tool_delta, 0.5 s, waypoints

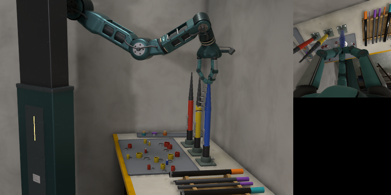R 258 191 1527, 2 100 0, -58 1 -82, 1, tips 0 -9 152, 9 5 151, -6 4 151. Base. Camera 548, 0 17 99, 100 -1 0

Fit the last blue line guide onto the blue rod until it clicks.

R457533508503497508504t500496500i503502500m496502500 B500500500
